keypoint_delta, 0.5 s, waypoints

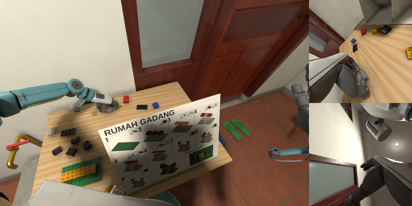R 288 155 177, -6 -38 92, -61 -72 -34, 96, tips 15 -12 123, 21 106 124, 4 106 125. L -257 576 403, 0 100 0, -96 0 -29, 16, tips 17 -25 107, 17 -67 108, 6 -44 66. Base. Head 10 52. Camera 585, 0 78 62, 100 0 0

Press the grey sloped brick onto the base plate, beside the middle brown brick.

R500500500i500500500m500500500 L524435489513500505485500496t501490497i502511496m500499497 B500500500
